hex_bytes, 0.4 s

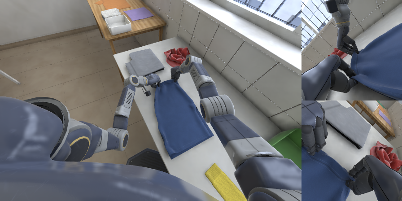R 173 627 555, 5 99 -10, -44 11 89, 1, tips 16 34 124, 22 52 126, 2 48 126, -13 47 121, -28 49 109. L 48 626 499, 29 93 22, -75 37 -55, 0, tips 16 -36 125, 21 -51 126, 8 -50 127, -13 -47 122, -27 -49 109. Base. Head 17 59. Camera 1429, 0 86 51, 100 0 0

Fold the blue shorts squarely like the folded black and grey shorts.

80D7326126FE804800FFF80080080080080080080080080080080080080080080086175462F7707E37FDFFF800800800800800800800800800800800800800800800800800800800800
